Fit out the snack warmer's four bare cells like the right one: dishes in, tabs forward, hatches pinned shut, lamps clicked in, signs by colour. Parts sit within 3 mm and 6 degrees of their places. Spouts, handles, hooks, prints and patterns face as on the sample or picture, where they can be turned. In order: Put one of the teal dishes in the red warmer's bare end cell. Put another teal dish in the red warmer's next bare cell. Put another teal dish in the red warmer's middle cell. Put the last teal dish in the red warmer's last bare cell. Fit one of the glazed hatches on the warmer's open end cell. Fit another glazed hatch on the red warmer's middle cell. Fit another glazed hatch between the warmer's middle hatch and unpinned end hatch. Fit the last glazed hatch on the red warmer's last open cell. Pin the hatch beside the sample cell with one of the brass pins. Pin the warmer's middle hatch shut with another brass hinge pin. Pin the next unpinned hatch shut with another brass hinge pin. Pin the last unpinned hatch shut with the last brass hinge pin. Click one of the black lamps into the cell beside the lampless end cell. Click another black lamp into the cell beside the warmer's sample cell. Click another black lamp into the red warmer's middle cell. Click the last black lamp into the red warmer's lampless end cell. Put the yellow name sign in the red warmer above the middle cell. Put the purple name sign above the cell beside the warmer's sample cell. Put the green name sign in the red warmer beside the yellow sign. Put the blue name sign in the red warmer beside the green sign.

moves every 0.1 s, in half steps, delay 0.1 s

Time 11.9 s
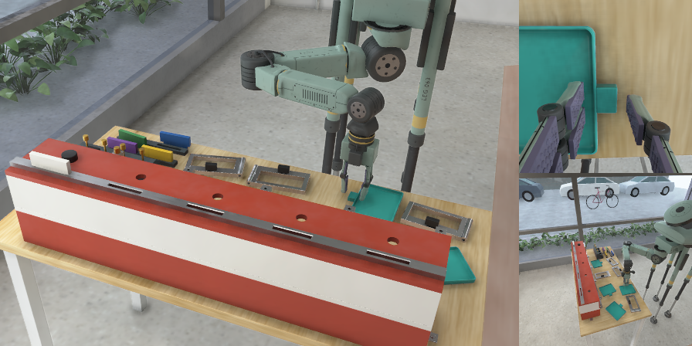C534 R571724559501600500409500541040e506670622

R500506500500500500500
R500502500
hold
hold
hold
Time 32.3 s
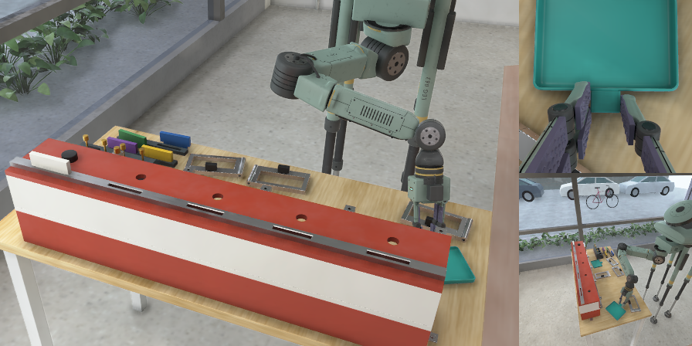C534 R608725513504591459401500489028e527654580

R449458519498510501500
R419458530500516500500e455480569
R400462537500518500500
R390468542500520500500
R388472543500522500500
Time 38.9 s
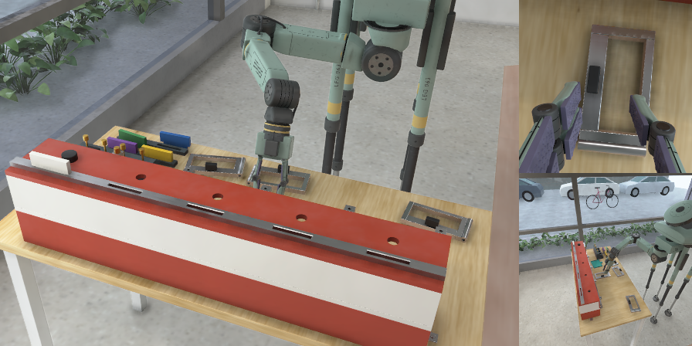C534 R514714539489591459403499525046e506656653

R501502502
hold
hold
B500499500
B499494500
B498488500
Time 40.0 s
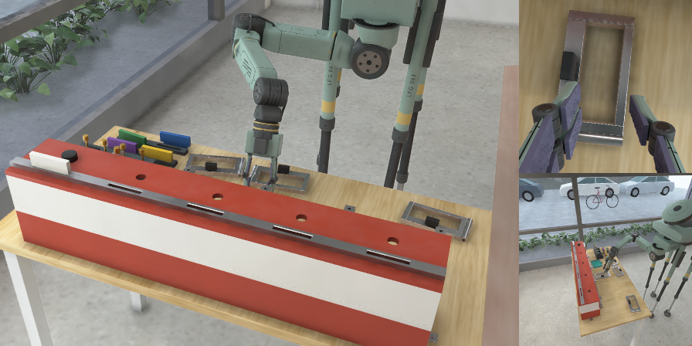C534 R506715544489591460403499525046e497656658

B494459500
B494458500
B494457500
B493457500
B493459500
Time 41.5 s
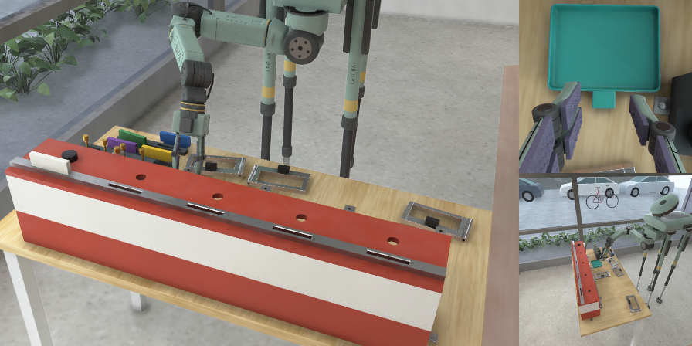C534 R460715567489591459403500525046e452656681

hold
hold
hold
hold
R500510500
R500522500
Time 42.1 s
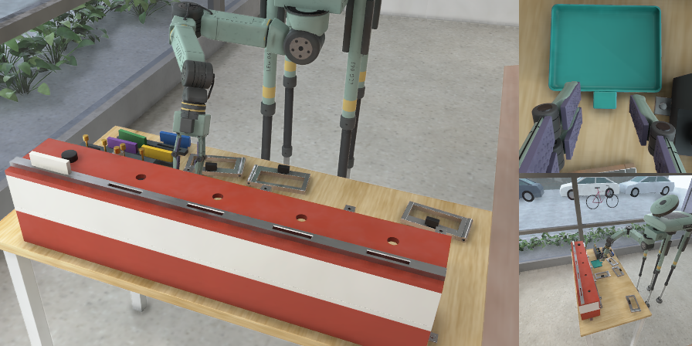C534 R461715566489591460403500525046e452656680

R502536499
R502544499499502498500
R500540500
R500528500500500500472
R500516500
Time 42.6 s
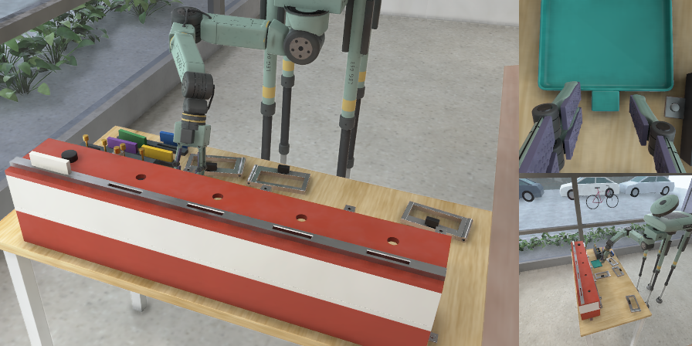C534 R461724566490591459403500525046e452661680

hold
hold
hold
hold
R498490501
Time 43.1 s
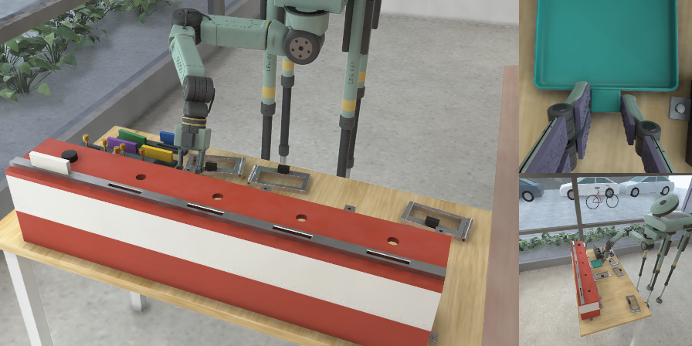C534 R461726566490591459403500525028e452662680

R500474500500502500500
R508446499500508500500
R518422498500514500500
R528402497500522500500
R534398493500528500500
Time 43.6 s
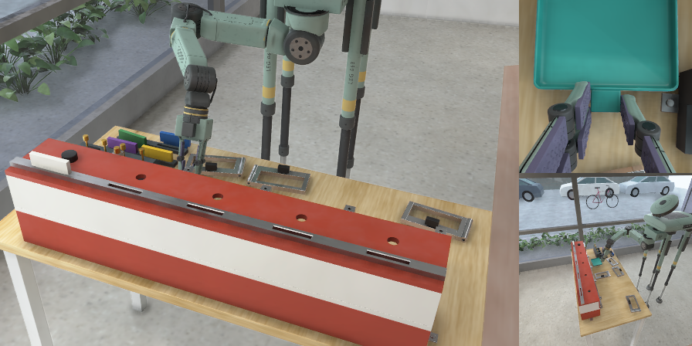C534 R462716566488591460405500530028e452655679

R526414483500526500500
R516438472500520500500
R504468467500512500500
R495492470
R494500481
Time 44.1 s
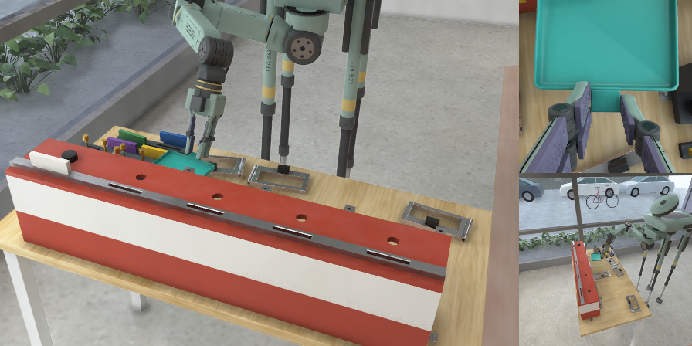C534 R468697561480591464412500548028e454642670

hold
hold
hold
R498502492
R493504484
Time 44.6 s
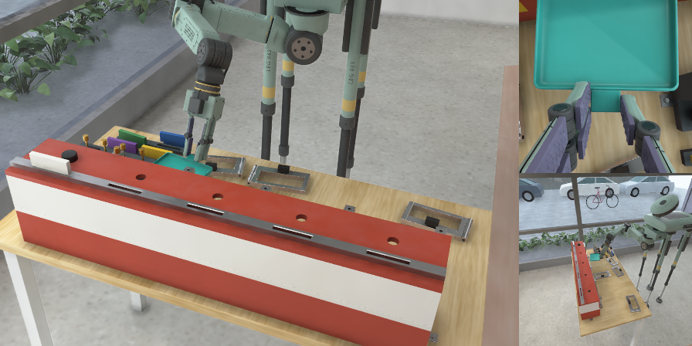C534 R467697559480591464412500548028e454642668

R489504472498500501500
R486504464
R491504465499498503500
R494502468e499510471
R495500472498498501500
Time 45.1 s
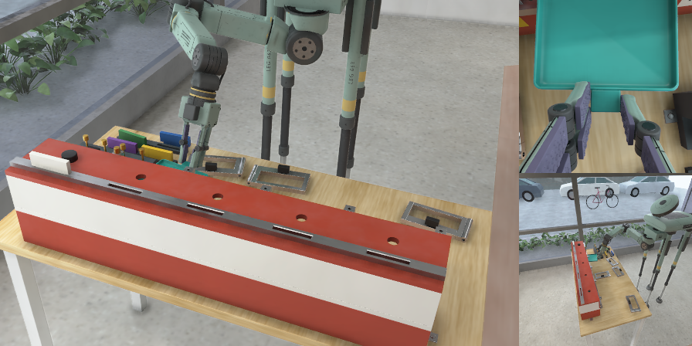C534 R465698552480591463412500548028e453643662

R492500475498496501500
R485500473498492501500
R476500470500488500500
R468500460500486500500
R463500451498484501500
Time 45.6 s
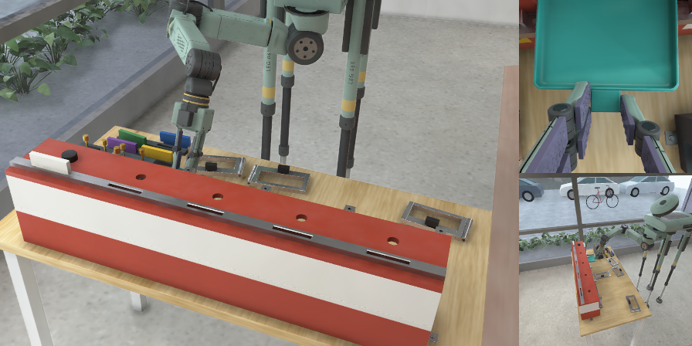C534 R461698545482591462410500543028e453646656

R464500440499488503500
R467500437499494503500
R471500438
R475500443498500501500
R480500452
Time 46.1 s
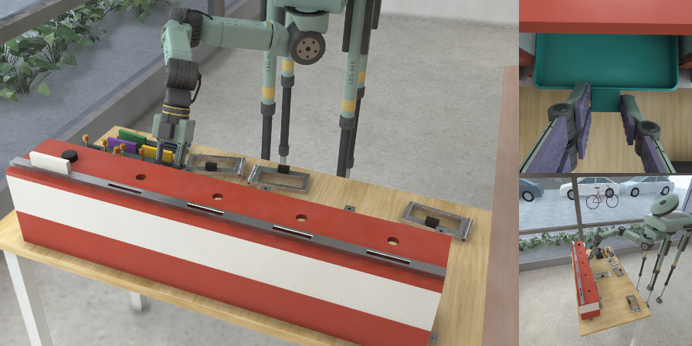C534 R452699530485591461406500535028e455649644

R483500461
R487500473497500503500
R491500480
R494500489
hold
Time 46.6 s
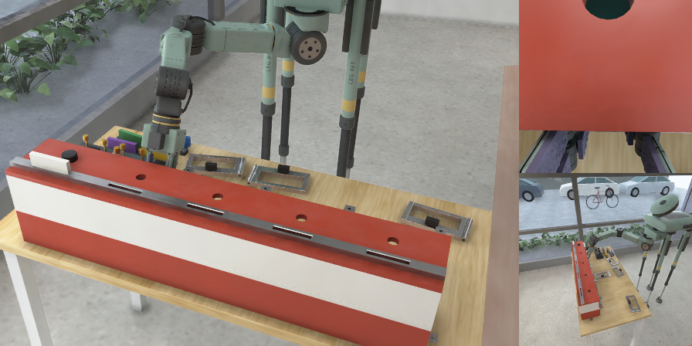C534 R448699520484590460406499535028e457651635

hold
R500500500499500498510
R502500499499500498508
hold
hold
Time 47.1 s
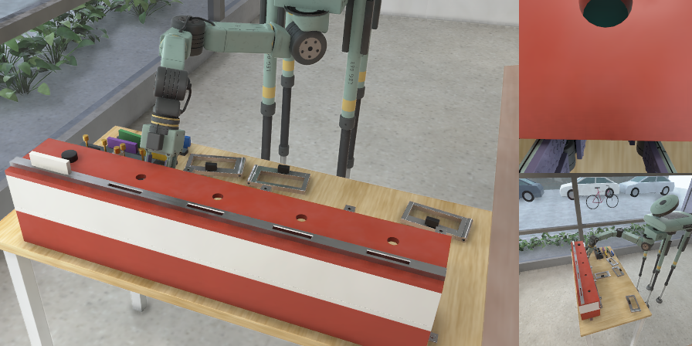C534 R448699520485590459406500535033e457651635

R500500500502500499510
R502492508
R508482518
R514468536
R517462545
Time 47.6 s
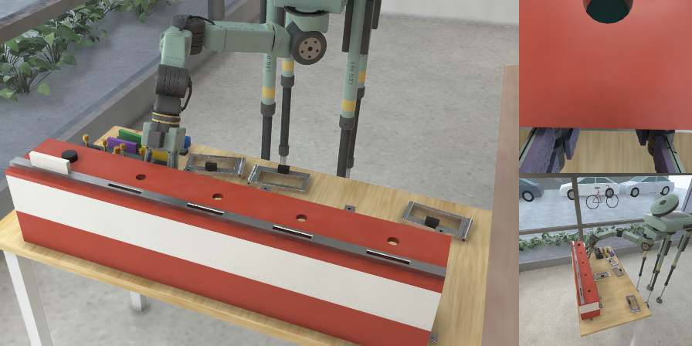C534 R449698522485590459406500535046e457650637

R524468543
R538480534502500499488
R562500522506500498500
R588518511508500498500
R606534503510500497500
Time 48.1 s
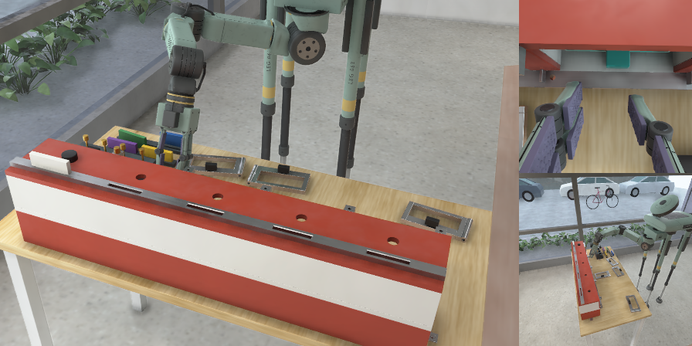C534 R458691531485591460406500535040e456645644

R618544500511500496500
R618546495511500496500
R620546495509500495500
R621546496509500495500
R617546498511500494500
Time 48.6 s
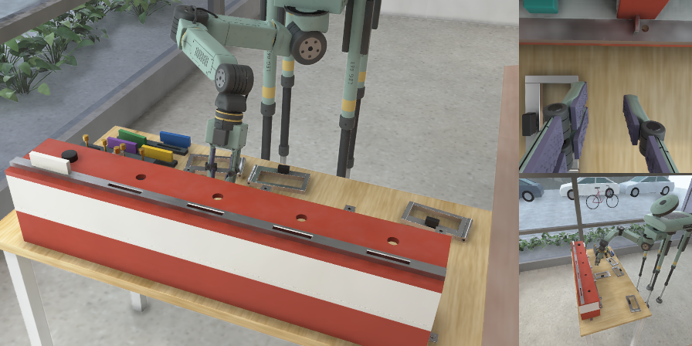C534 R488702531488594468406500535034e460644633

R604540498509498495500e526518439
R587534497507498496500
R561524499506500498500
R537514498
R518506498
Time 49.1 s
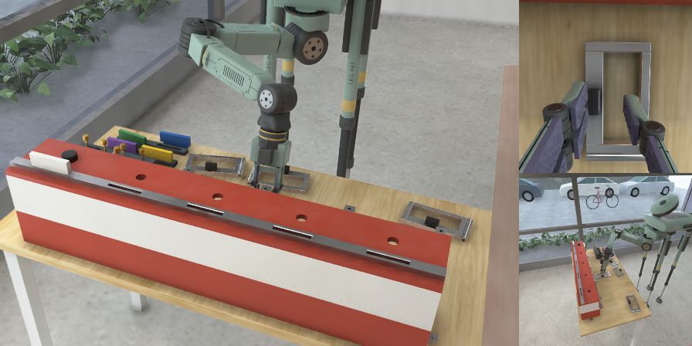C534 R512712530490596475406500535034e466647619

hold
hold
hold
R500508500
R500520500
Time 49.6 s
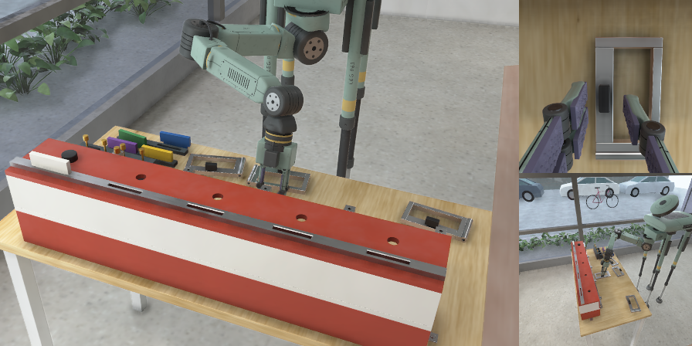C534 R514712530491596475406500535034e467647618

R503534501
R503542501
R503538501
R500530500500500500466
R500514500
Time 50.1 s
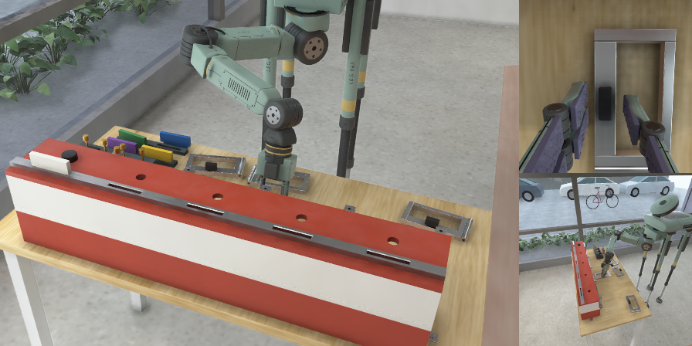C534 R515721530491597476406500535034e467651617

R500506500
R500502500
hold
hold
hold
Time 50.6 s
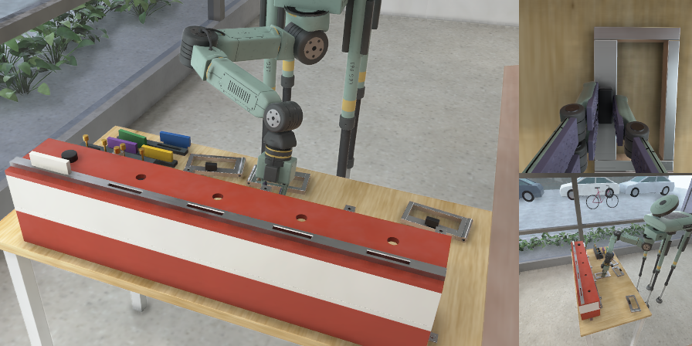C534 R515723530491596476406500535013e466652616

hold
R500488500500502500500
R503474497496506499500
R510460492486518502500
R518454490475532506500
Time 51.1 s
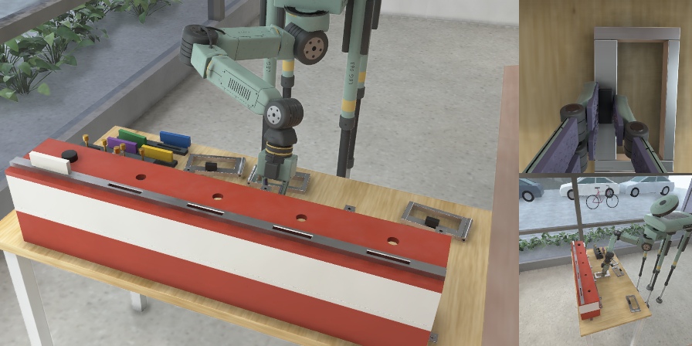C534 R515720530490596474408501538013e467651617

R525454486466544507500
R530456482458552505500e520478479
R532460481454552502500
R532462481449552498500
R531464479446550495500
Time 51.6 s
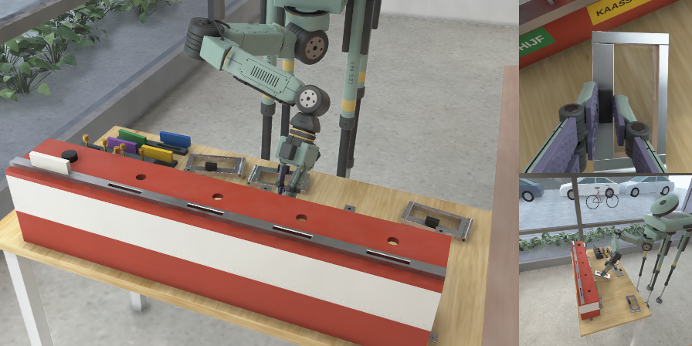C534 R522708525470582451431517570015e471645613

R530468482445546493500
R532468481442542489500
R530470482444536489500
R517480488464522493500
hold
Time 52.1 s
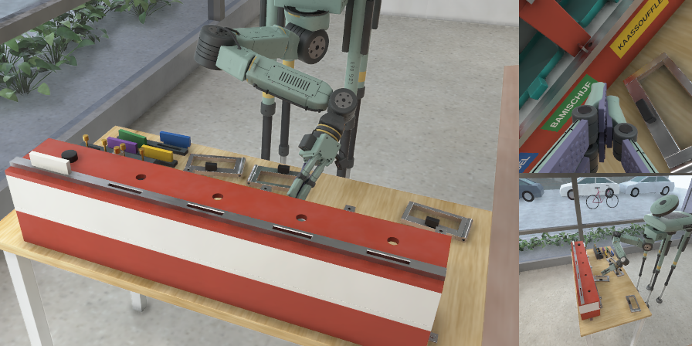C534 R530700521454555431461557572000e478646603

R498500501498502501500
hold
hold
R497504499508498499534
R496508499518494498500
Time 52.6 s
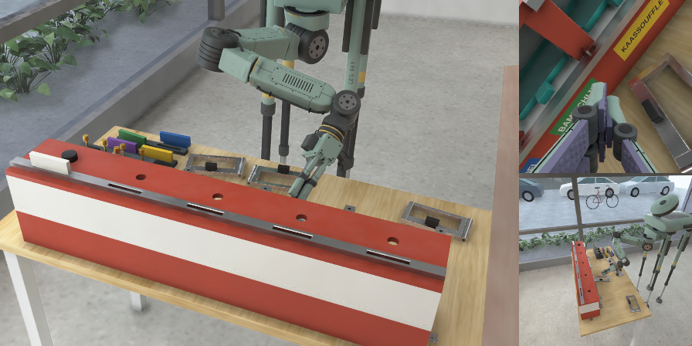C534 R530700521453554430462559572000e480647602

R492516496537486496500
R488522495551478494500
R486526496562470490500
R484530497569464486500e488514508
R485532494572458481500e496528495
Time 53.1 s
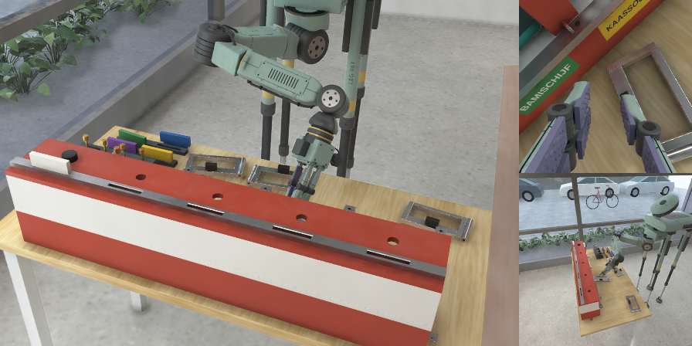C534 R527705520467581452450528582033e477645605

R487534494566456476500e507534483
R488528495557456475500e512536479
R489524499547462476500
R491518499536472482500
R496512499522482489500
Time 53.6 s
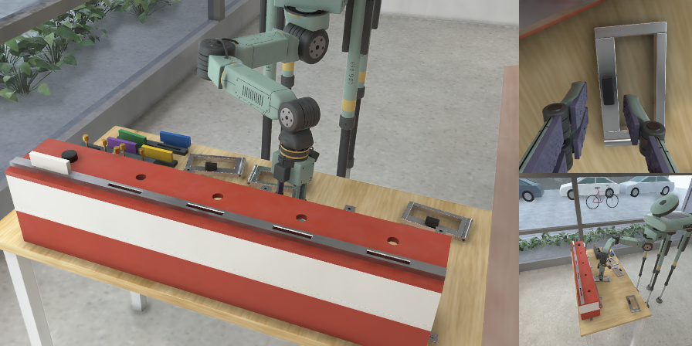C534 R524712519496600493425501566034e479653601

R498506501509490495500
R498500501
R500500500500500500500
hold
hold
R499508498
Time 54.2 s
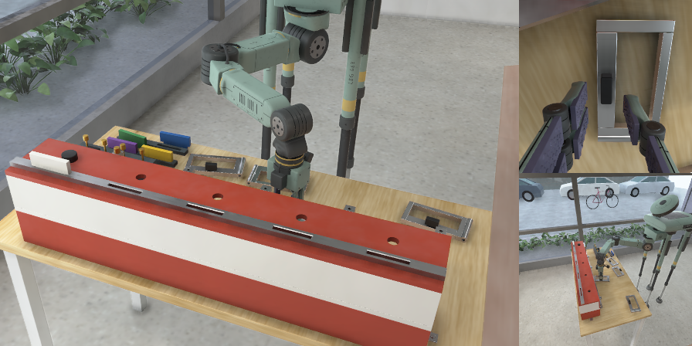C534 R523713518500600500421500562034e481656598

R497520499
R497536499
R498544501
R500538500
R500528500500500500466
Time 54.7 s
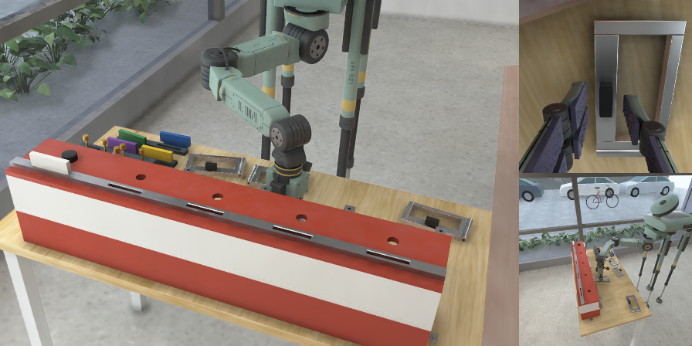C534 R523721518500600500421500562034e481659598

R500514500
R500506500
R500502500
hold
hold
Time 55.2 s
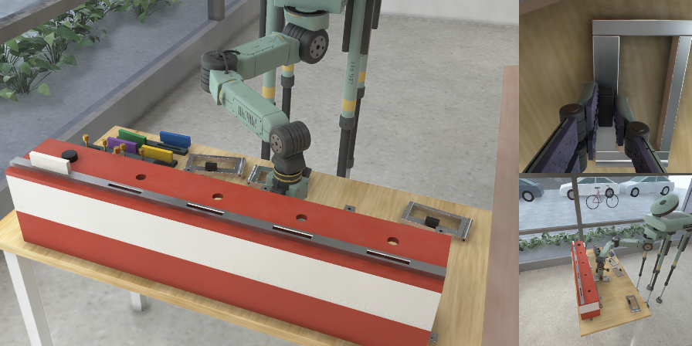C534 R523724518500600500421500562013e481661598

hold
hold
R500488500
R504476499496502501500
R520458498485512505500
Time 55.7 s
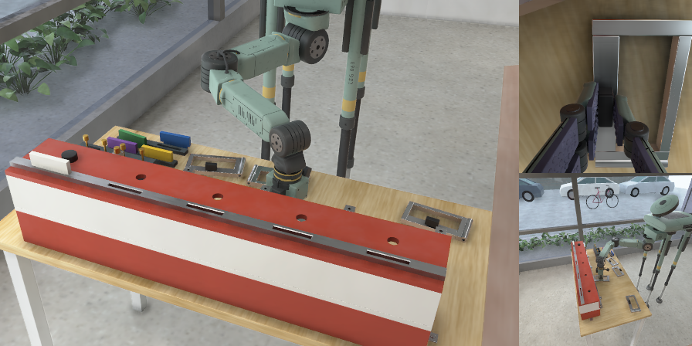C534 R523723518500600500422500562013e481661598

R539446496473522509500
R557444494461532510500
R566452491452536509500
R570460488447538507500e510472497
R571462485447538505500
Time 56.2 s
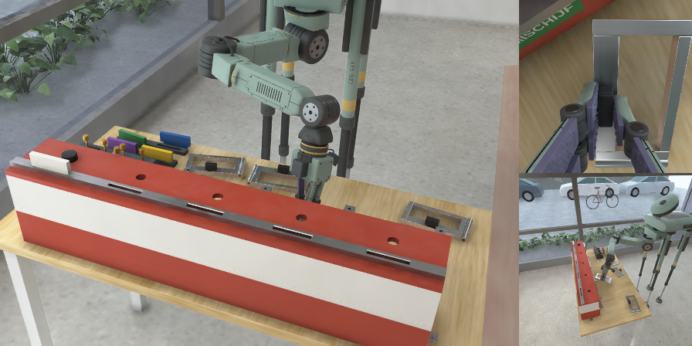C534 R536710516489595470438517577013e480652600

R571462479446538501500
R568464476444534497500
R567464474443532493500
R567464472443530491500
R568464470439528488500e558516458
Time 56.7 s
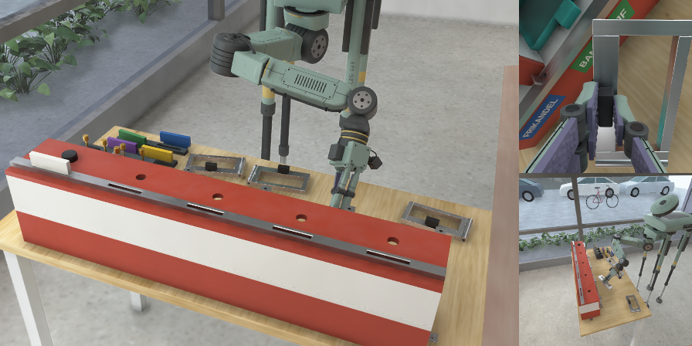C534 R553701511474570433464557574013e488647594

R566466470439524488500e564526456
R565466468439520486500e573508459
R567464468438516484500e589478463
R567464466438512482500e599466468
R565464462438510482500e611464472
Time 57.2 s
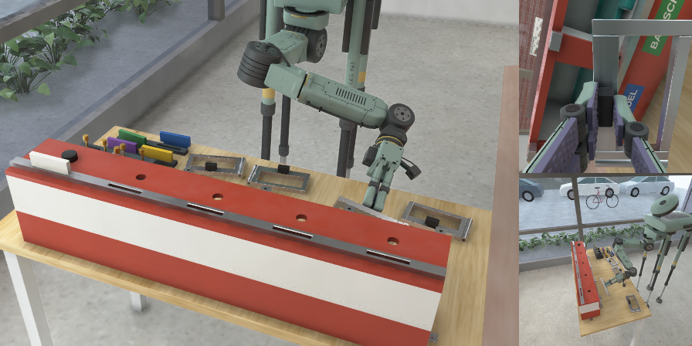C534 R571692502466530411484592537013e507649584

R556470459444506483500e606476478
R546474460451502484500e592486485
R524482465467500490500e556502490
R508492472484500495500e525510494
Re508506498
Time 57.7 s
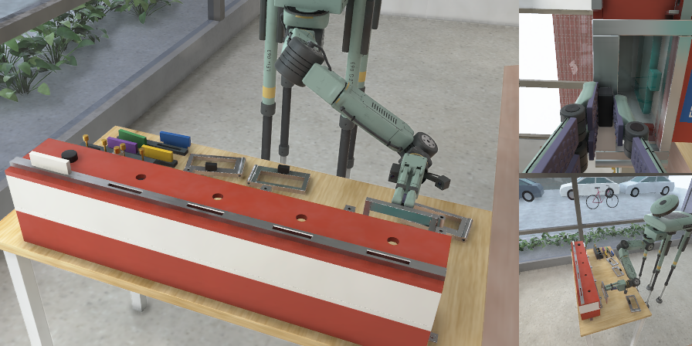C534 R583686493464496407497600497013e531644578

R498500494497500499500
hold
hold
R496506489491500505500e523494499
R492508475484500507500e542490499
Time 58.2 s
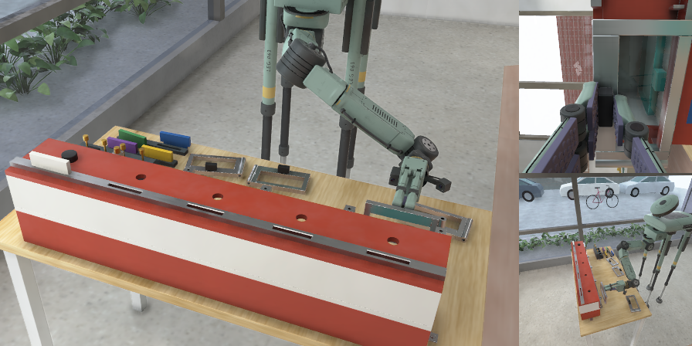C534 R582686491464494407498600495013e532645578

R490506470485500505500e535494499
R489502472e515500499
R491504480e504506499
R494508489502500499500e500502500
R498504492510500497500
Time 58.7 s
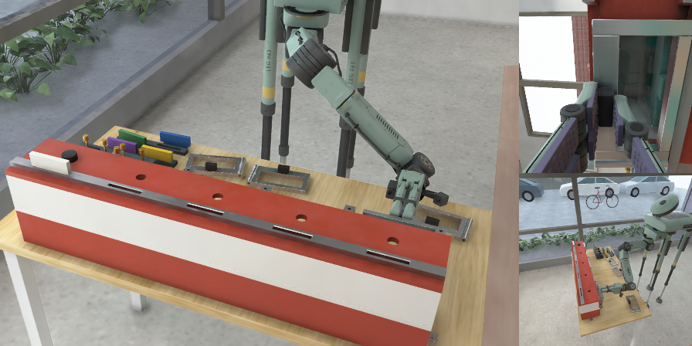C534 R580688484464486408495599487013e538644578

R495496491517500494500
R497496490
R499496492504500499500
R498498488
R496498482
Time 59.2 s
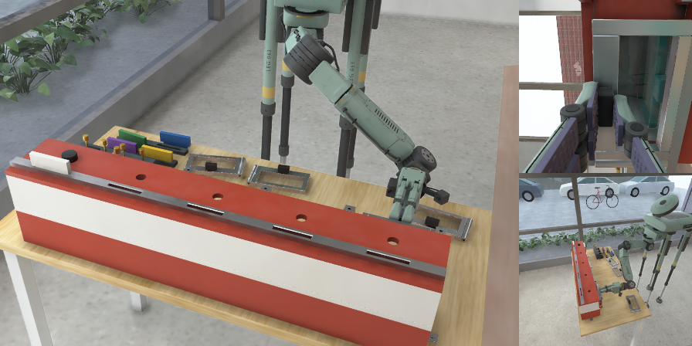C534 R580688482464495407498600495013e536642578

R494498483502500499500
R496500489506498498500
hold
hold
R499502496499500498510
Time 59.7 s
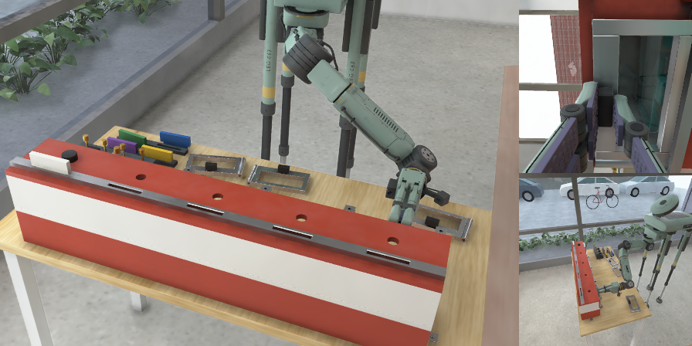C534 R579688480464498407499600498013e536642578

R499502496500500500509
R499502498500500500500
hold
R501502502500500500512
R504500511
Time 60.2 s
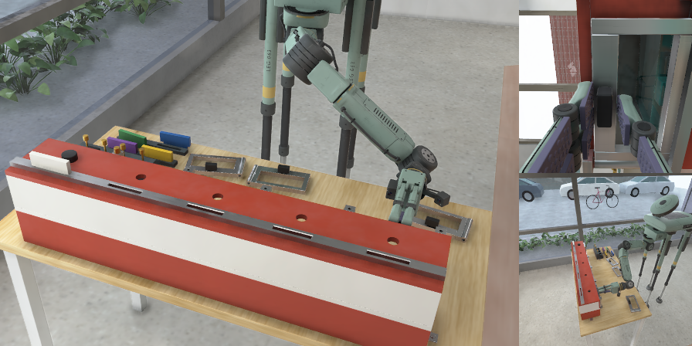C534 R579688479464498407499600498022e536642578

R509500522
R516502535504500501500
R521506546514498504500
R527514552537498509500
R534522552557496515516
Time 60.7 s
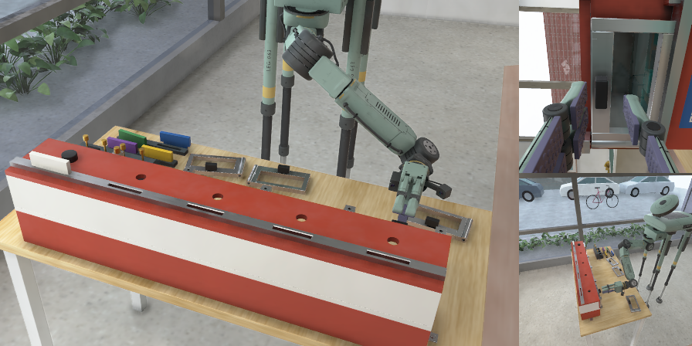C534 R582689487465504407497600505034e535640579

R541528554573490516500e473482509
R542532552579482516500e460512500
R538534546581476516500e461522498
R537530543580472512500e480514498
R537530543576466509500
